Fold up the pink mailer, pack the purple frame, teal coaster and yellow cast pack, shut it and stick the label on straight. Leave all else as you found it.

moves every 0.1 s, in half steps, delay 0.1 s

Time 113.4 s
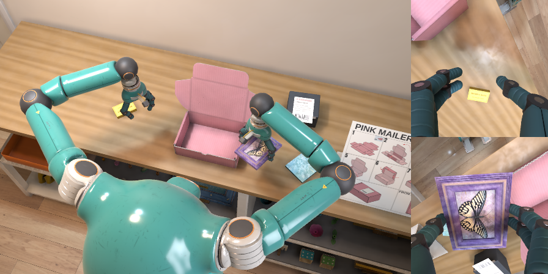C558 R527824442500600500424500566094t500440646i512551647m488552647e576778391 L428825479499600501420500439053t500535645i512465647m488465647e360772450

R407528568501468502500e423514575
R410528569502466499500
R410526569502466499500
R409526567503468501500
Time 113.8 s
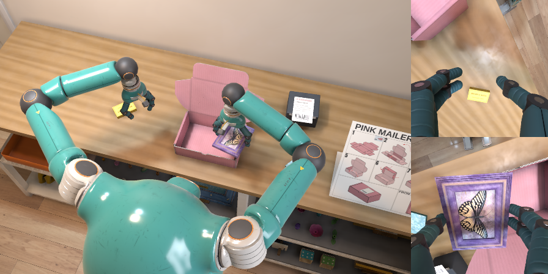C558 R507831458500600499410501544094t500440646i512551647m488552647e557781407 L428825479499600501420500439053t500535645i512465647m488465647e360772450

R416526563503470501500
R450514537501480502500
R485504513
hold
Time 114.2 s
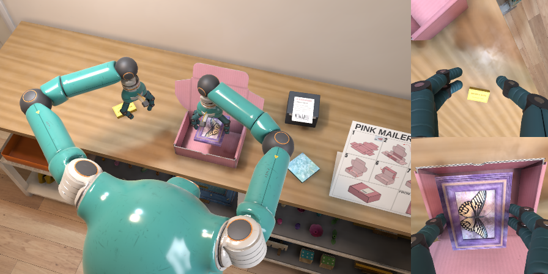C558 R492835468500600499404500527094t500440646i512551647m488552647e544782414 L428825479499600501420500439053t500535645i512465647m488465647e360772450

hold
hold
hold
R499522498
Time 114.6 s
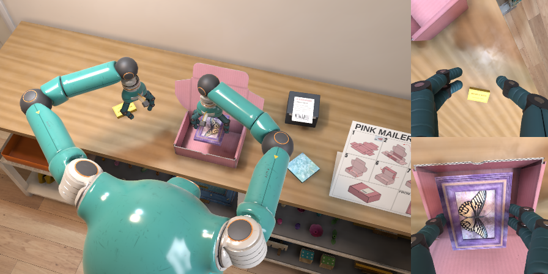C558 R493835468500600500404500527094t500440646i512551647m488552647e544782413 L428825479499600501420500439053t500535645i512465647m488465647e360772450

R499544498
R500556500
R501558502502500499500
R498562501
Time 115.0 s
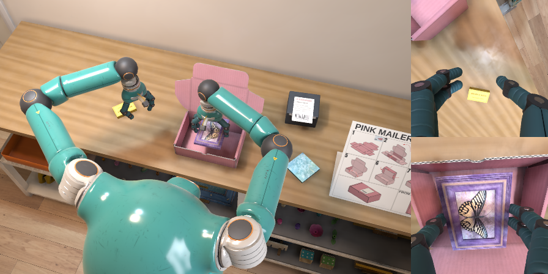C558 R493845468500600500404500527094t500440646i512551647m488552647e543788413 L428825479499600501420500439053t500535645i512465647m488465647e360772450

R501562502
R502550503
R501538506e491510500
R503528510
